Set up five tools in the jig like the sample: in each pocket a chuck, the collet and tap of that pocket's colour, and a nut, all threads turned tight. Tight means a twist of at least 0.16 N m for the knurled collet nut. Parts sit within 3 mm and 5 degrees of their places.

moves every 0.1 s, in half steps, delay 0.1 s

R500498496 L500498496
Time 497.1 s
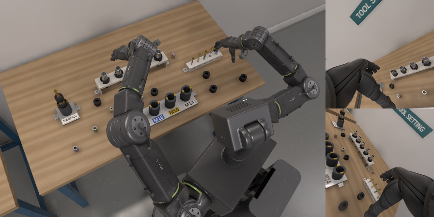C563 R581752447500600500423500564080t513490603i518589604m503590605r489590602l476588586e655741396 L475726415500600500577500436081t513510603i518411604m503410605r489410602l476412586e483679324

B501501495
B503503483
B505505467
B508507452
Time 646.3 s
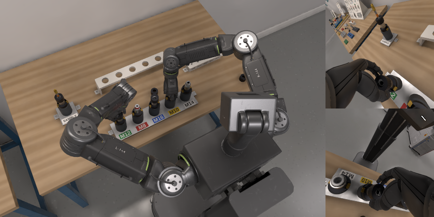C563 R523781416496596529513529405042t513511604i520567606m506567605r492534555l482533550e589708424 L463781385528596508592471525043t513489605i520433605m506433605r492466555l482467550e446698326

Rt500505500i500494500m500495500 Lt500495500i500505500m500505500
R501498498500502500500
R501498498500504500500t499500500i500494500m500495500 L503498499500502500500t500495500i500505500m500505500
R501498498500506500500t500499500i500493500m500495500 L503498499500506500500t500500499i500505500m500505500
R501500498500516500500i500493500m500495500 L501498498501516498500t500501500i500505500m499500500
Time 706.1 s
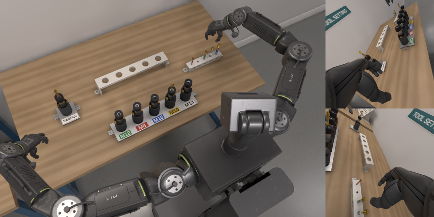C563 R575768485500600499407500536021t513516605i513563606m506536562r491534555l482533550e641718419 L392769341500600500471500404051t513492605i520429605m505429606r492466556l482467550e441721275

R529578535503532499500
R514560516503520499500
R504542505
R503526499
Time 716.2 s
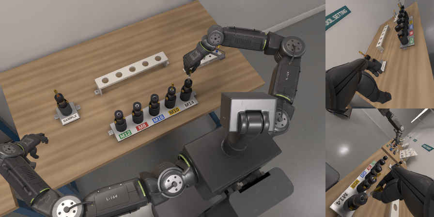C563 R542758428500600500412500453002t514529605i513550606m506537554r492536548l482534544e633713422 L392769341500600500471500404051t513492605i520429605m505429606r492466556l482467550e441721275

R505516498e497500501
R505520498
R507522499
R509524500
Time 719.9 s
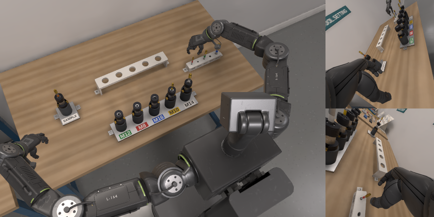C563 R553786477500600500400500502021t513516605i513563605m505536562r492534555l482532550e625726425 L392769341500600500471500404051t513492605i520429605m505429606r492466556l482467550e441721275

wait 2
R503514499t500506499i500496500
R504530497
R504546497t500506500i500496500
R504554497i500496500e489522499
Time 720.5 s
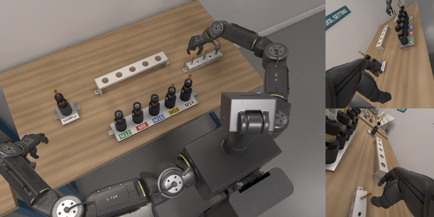C563 R553789477500600500400500502015t513521604i513560605m505536562r492534555l482532550e625728425 L392769341500600500471500404051t513492605i520429605m505429606r492466556l482467550e441721275

R503550499i500496500
R503542499t500503499i500496499l500501499
R503530499t500501500i499499500l500501500
R504518497t500503500i500498500
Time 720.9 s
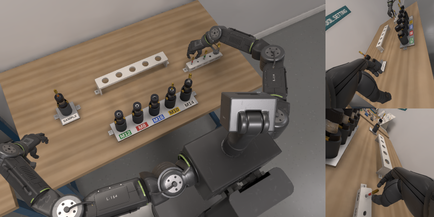C563 R553797477500600500400500502009t513524604i513556605m505536562r492534555l482533550e623732425 L392769341500600500471500404051t513492605i520429605m505429606r492466556l482467550e441721275

Rt500506499i500495499m500500498r500500498l500500499
Rt500501500i500499500m500500501r499500500l500499500
R503500499t500497500m500500501r500500501
Rr500500501
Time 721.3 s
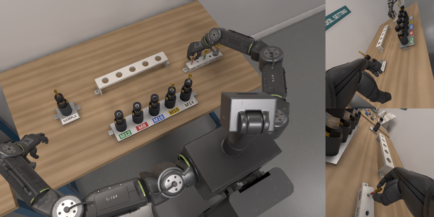C563 R553799476500600500400500502005t513527604i513554605m505536562r492533555l482533550e623732425 L392769341500600500471500404051t513492605i520429605m505429606r492466556l482467550e441721275

hold
Ri500501500
Rt500505500i500496500
hold
hold
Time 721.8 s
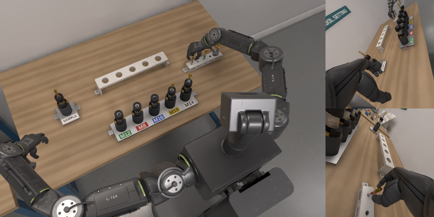C563 R553799477500600500400500502007t513525604i513554605m505536562r492533555l482532550e623732425 L392769341500600500471500404051t513492605i520429605m505429606r492466556l482467550e441721275

Rt500504500i500496500
Rt500504500i501496500
Rt500504500i501496500
Rt500504500i501496500
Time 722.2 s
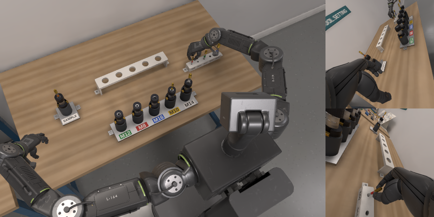C563 R553799477500600500400500502000t513530604i513549605m505536563r492533555l482532550e623732425 L392769341500600500471500404051t513492605i520429605m505429606r492466556l482467550e441721275

Rt500501500i500499500
Rt500505498i500495498m500500498r500501499l501501499
Rm500500497r500500497l501500498
Rt501507498i501493498
Rm500500497r500500498l500500498
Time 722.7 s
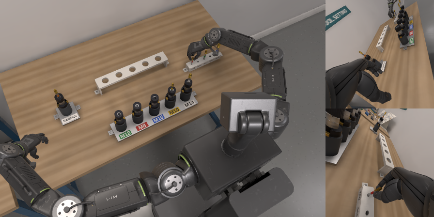C563 R553799477500600500400500502000t513531604i513548605m505537560r492534554l482533549e623732425 L392769341500600500471500404051t513492605i520429605m505429606r492466556l482467550e441721275

Rm500500497r500500498l500500498
Rt501505499i501495499r500500498
Rt500505499m500500498r500501498l500501499
Rm500500499
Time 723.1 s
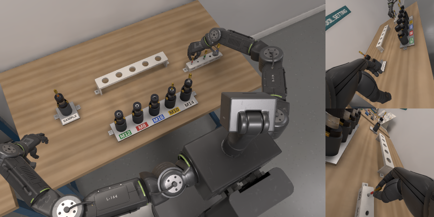C563 R553799477500600500400500502000t513531605i514547606m505537557r492534551l482533546e623732425 L392769341500600500471500404051t513492605i520429605m505429606r492466556l482467550e441721275

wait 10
R503492499
R503482499
R503466499
R502446496
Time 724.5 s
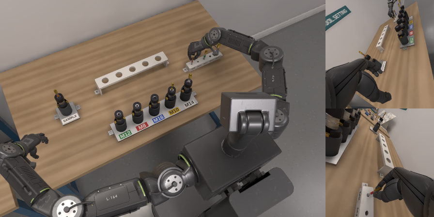C563 R553797477500600500400500503000t513531605i514547606m505537557r492535550l482534546e624731425 L392769341500600500471500404051t513492605i520429605m505429606r492466556l482467550e441721275

R498414495500496500500
R493386487500490500500e508448502
R480374472500484500500e502440501
R464376452500478500500e496438500
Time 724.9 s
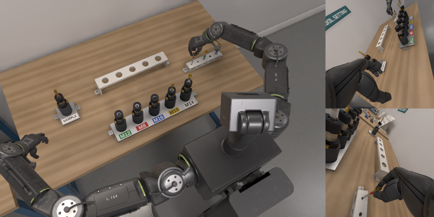C563 R552784476500600500400500500000t512531605i514547606m505537557r492535550l482534546e626724425 L392769341500600500471500404051t513492605i520429605m505429606r492466556l482467550e441721275

R445390432500474500500t502506498i501494498
R430404417497472501500t502507498l500500499
R422422406497472501500t502509497i501491497m500500499r500501499
R417436399497472501500t501510497m500500498
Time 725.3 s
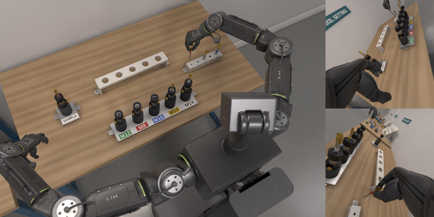C563 R543766465500600500401500486000t513532605i514547606m505537557r492535550l482534546e624716425 L392769341500600500471500404051t513492605i520429605m505429606r492466556l482467550e441721275

R413448393500472500500i501490497r500501498l500501499e455468504
R411454392500472500500m500501498l500501499e446468504
R410462389500472500500l500501499e437472504
R409468389499472502500l500500499e431478503
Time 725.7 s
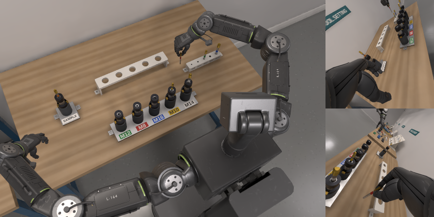C563 R528758448500600501404501470000t513532605i513547606m505537554r492536548l482535544e616711426 L392769341500600500471500404051t513492605i520429605m505429606r492466556l482467550e441721275

R409474389499472502500t501508498i502492497e425484502
R409478389499472502500i501493497e418482499
R409482387499472502500t501507498i501494498m500500501
R408486386499472502500t500506498m500499502r499499501l501500501
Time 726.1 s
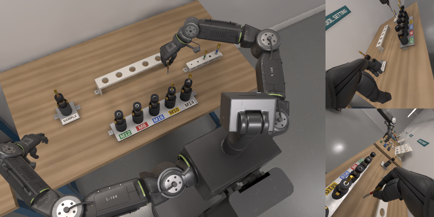C563 R513754430500600501410501456000t513532605i514547606m505538554r492536548l482535544e603707426 L392769341500600500471500404051t513492605i520429605m505429606r492466556l482467550e441721275

R408490386499472502500i501494498
R407494388500472500500r500499502l501499502e392494479
R407498388500474500500i501493498m500500501e388498472
R410502389499474502500t501508497i501492497e391500467
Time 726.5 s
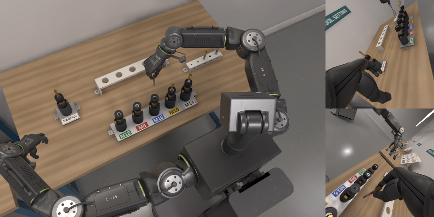C563 R497752412501600501419501442000t513532605i514547606m505537556r492535550l482534545e587706423 L392769341500600500471500404051t513492605i520429605m505429606r492466556l482467550e441721275

R425510404499478502500m500500499r500501499l500500499
R443518426499482502500t501509497i501491497l500501499
R467524454t501510497m500500498r500501498
R485524477499494502500l500501499
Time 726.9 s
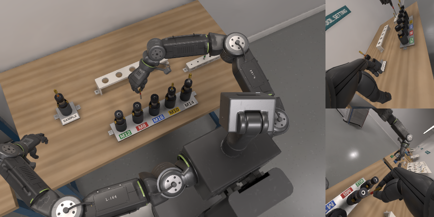C563 R485754397501600500426501433000t513532605i513547606m505537555r492535549l482534545e574708419 L391769341500600500471500404051t513492605i520429605m505429606r492466556l482467550e441721275

R497518492t501508498
Rt501505499i501494498
R503504499m500500501r500500501l500499501
Rt501506498m500500502r500499502
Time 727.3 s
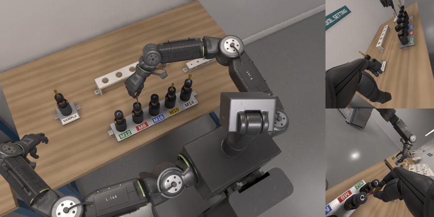C563 R483757396500600500427500431000t513531605i513547606m505537554r492536548l482535544e573710419 L392769341500600500471500404051t513492605i520429605m505429606r492466556l482467550e441721275

Rl500499502
hold
hold
R501506498
